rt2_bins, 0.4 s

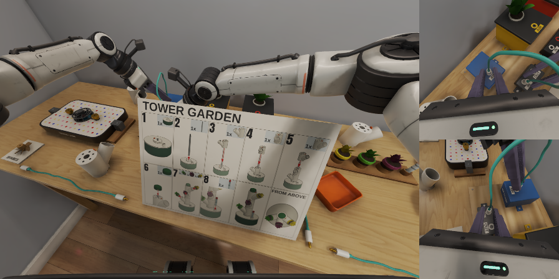R 581 141 74, 34 54 -77, 84 -54 -1, 24. L 700 183 97, 30 -47 -83, -84 -55 0, 24. Base. Head 0 49. Camera 148 0 460, 66 0 -75, 0 -100 0

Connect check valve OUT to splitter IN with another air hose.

0 119 95 167 126 133 129 207 107 153 171 148 130 115 207 128 128 128 128 128
